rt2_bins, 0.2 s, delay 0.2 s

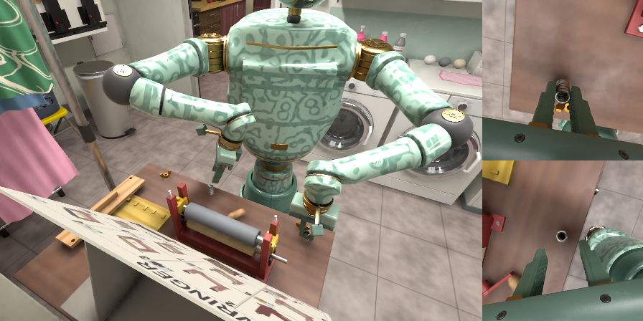R 307 -198 88, 5 -34 -94, -99 -17 1, 41. L 455 80 32, 0 1 -100, -34 -94 -1, 18. Base. Camera 868 -64 619, -77 -8 -64, -11 99 1

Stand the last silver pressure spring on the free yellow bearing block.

0 130 122 110 128 128 128 160 138 124 152 128 128 128 252 128 128 128
